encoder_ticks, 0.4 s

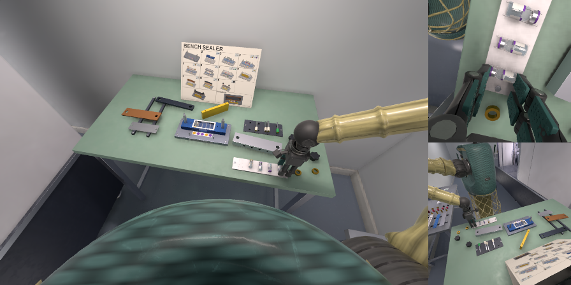R joints 132 61 19 139 -103 -55 -6, 453 -323 35, 0 -1 -100, 97 -24 0, 37. Torso joints 716. Base. Head -3 54. Camera 123 -5 694, 59 -3 -81, -5 -100 0
3550,2744,2261,3632,877,1424,1980,37,716,0,0,2048,2012,2661

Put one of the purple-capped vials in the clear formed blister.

3574,2745,2273,3638,911,1406,1968,31,715,0,0,2048,2012,2661
